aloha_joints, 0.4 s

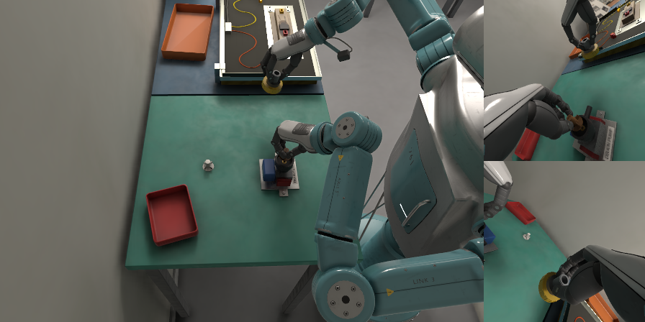R joints 146 71 -118 136 66 -64 58, 494 -257 151, 20 -4 -98, 96 21 19, 12, tips 16 32 124, 24 59 125, 6 58 125. L joints 88 15 -65 122 46 -96 59, 467 -37 112, 11 -6 -99, -84 53 -12, 0, tips 14 -40 123, 24 -60 125, 5 -47 123. Torso joints 197. Base. Camera 572 425 767, 0 -55 -84, -100 -4 3
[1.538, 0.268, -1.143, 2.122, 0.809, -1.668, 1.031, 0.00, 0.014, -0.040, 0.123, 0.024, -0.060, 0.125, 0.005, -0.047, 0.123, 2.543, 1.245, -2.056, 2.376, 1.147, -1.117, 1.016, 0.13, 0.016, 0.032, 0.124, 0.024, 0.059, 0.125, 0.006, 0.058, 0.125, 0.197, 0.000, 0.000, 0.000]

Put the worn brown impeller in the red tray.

[1.559, 0.259, -1.122, 2.113, 0.835, -1.684, 1.026, 0.00, 0.017, -0.056, 0.117, 0.022, -0.047, 0.121, 0.005, -0.042, 0.120, 2.543, 1.245, -2.055, 2.376, 1.148, -1.117, 1.016, 0.00, 0.017, 0.046, 0.119, 0.022, 0.050, 0.122, 0.006, 0.052, 0.122, 0.197, 0.000, 0.000, 0.000]
